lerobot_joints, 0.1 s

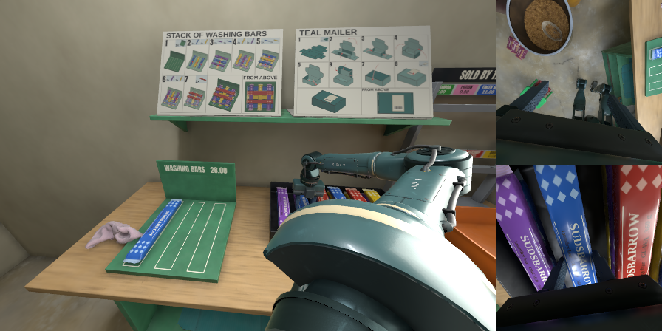R joints 73 114 -93 93 -84 71 40, 203 -652 52, 0 -1 -100, -88 -47 0, 47. L joints 144 42 -119 94 -52 98 -136, 423 228 361, 0 0 -100, 0 -100 0, 110. Torso joints 348. Base. Head -55 26. Camera 82 -76 507, 52 -74 -44, -82 -57 0
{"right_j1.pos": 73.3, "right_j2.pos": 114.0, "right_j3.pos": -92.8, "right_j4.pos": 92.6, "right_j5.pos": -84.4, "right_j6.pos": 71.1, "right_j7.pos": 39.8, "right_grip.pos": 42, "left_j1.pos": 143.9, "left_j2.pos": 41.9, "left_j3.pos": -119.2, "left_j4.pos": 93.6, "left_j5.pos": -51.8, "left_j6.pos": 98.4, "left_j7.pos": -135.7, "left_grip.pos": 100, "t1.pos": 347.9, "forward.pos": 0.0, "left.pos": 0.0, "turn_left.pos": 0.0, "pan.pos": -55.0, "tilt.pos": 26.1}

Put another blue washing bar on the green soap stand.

{"right_j1.pos": 72.8, "right_j2.pos": 115.6, "right_j3.pos": -86.2, "right_j4.pos": 93.9, "right_j5.pos": -84.0, "right_j6.pos": 77.2, "right_j7.pos": 40.2, "right_grip.pos": 33, "left_j1.pos": 143.9, "left_j2.pos": 42.0, "left_j3.pos": -119.2, "left_j4.pos": 93.7, "left_j5.pos": -51.9, "left_j6.pos": 98.3, "left_j7.pos": -135.7, "left_grip.pos": 100, "t1.pos": 348.2, "forward.pos": 0.0, "left.pos": 0.0, "turn_left.pos": 0.0, "pan.pos": -54.9, "tilt.pos": 26.0}
